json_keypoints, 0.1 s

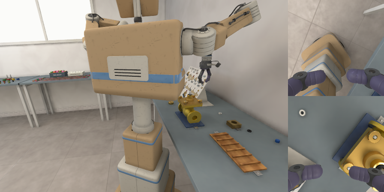R 354 -297 242, 0 0 -100, -89 46 1, 32, tips 0 -25 131, 0 24 131. L 327 250 317, 0 0 -100, 84 -54 0, 25, tips 0 21 130, 0 -20 131. Base. Camera -650 -309 504, 86 38 -34, 39 -92 -5
{"right": {"points": [354.9, -297.4, 361.7, 377.6, -309.1, 241.6, 331.2, -285.0, 241.8], "thumb": [0.0, -25.0, 130.6], "index": [0.0, 23.9, 130.8]}, "left": {"points": [327.4, 250.2, 437.0, 346.0, 237.9, 316.9, 307.9, 262.2, 317.0], "thumb": [0.0, 21.4, 130.3], "index": [0.0, -20.4, 130.6]}, "base": [0.0, 0.0, 0.000]}

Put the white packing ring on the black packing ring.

{"right": {"points": [369.8, -323.8, 321.2, 390.9, -339.3, 201.3, 348.6, -309.1, 201.2], "thumb": [0.0, -24.9, 130.6], "index": [0.0, 24.0, 130.7]}, "left": {"points": [327.2, 250.0, 437.1, 345.8, 237.6, 317.0, 307.6, 262.1, 317.1], "thumb": [0.0, 21.9, 130.3], "index": [0.0, -19.8, 130.4]}, "base": [0.0, -0.1, 0.000]}
